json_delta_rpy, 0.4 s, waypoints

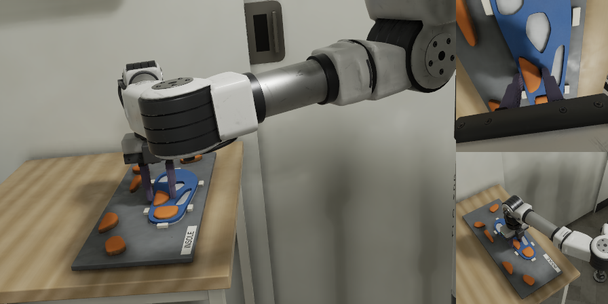R 707 74 34, 1 0 -100, -82 -57 -1, 34. Base. Camera -34 846 471, 56 -76 -33, -82 -56 -11

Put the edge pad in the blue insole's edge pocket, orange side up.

{"arm": {"position": {"x": 2.4, "y": -0.8, "z": 16.0}, "rotation": {"roll": 0.0, "pitch": 0.0, "yaw": 3.2}}, "base": {"forward": -0.1, "left": 0.0, "turn_left": 0.0}}
